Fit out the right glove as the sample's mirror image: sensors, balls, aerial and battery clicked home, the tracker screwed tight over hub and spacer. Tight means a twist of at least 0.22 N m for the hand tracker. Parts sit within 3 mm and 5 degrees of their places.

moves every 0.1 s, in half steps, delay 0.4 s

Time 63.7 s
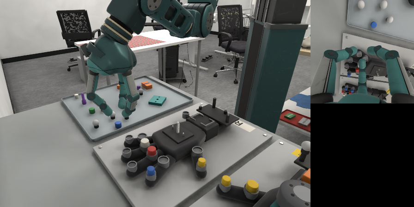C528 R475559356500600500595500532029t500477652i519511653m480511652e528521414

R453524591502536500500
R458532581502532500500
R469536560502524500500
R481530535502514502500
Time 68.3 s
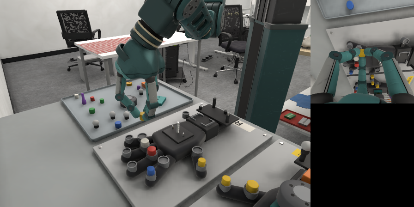C528 R493561349500600501600500500012t500485652i512507653m488507652e536520407

R550510472498494500500i483488489
R525506484i483488489m515490490
Ri483488489m515490490
R500500500i484488489m515490490
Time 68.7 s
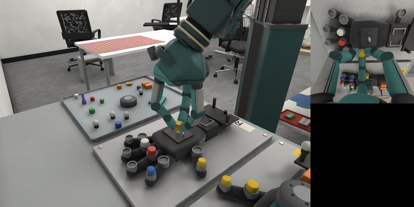C528 R510559338500600501600500509012t500485652i512507653m488507652e544517401

Ri484488490
R500504502i484488490m515490491
R500518502i484488490m515490491
R498532504i484488490m515490491
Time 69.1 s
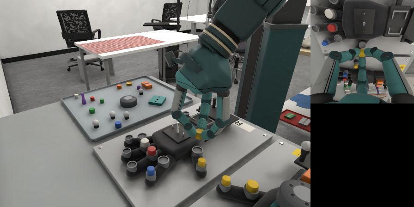C528 R520561333500600500599500512012t500485652i512507653m488507652e547516399

R498534504i484488489m515490490
R500530502i484488489m515490490
R500522500i484488489m515490490
R500514500i484488490m515490491
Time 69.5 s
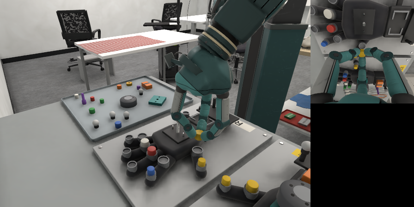C528 R520562333500600500599500512012t500485652i512507653m488507652e547516400

R500510500i484488490m515490491
R500510500i484488490m515490491
Ri484487490m515490491
Rt500516492i482486488m517489489
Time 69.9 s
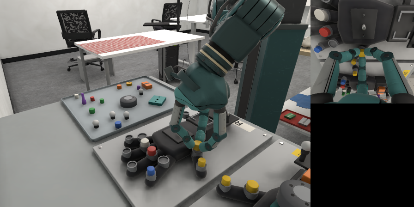C528 R519569334500600500599500512012t500485652i512507653m488507652e547517401

Rt500518490i480485485m519487486
Rt500520489i478484484m521486485
R500508502t500524486i473481478m526483480
R500516502t500535474i460475459m539477461
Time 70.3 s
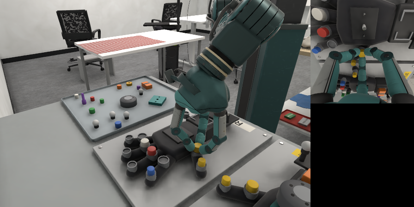C528 R519570333500600499599500512012t500485652i512507653m488507652e547517401

R502524504t500540466i456472447m543474449
R502532506t500540466i456472447m543474449
R501540508t500540467i455474447
R501544508504500498500
R501542508
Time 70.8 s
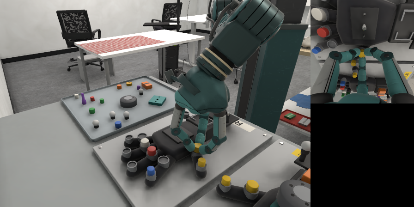C528 R519570333500600499599500512010t500486652i511507652m488507651e547517401

R500524504
R498508500
R498500500
R498494500
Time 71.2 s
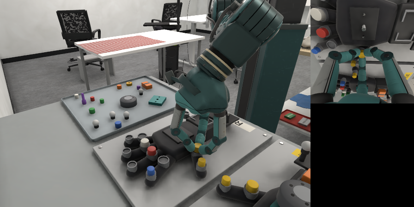C528 R519571333499600498599501512010t500486651i511506650m489507650e547517401

hold
hold
Rt500532478i462478464m537479466
Rt500512494i484491491m515491491
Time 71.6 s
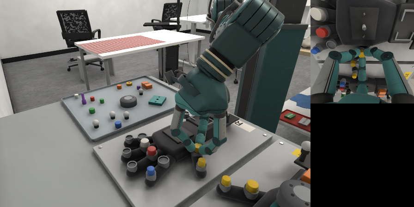C528 R519571333500600500599500512010t500486651i511506651m489506650e547517401

Rt500499500i499500500m501500500
Rt500499500i500500499m499500500
Rt500499499i501500499m499500499
Rt500499499i501500499m499500499
Rt500498499i501501499m499501499
Rt500498500
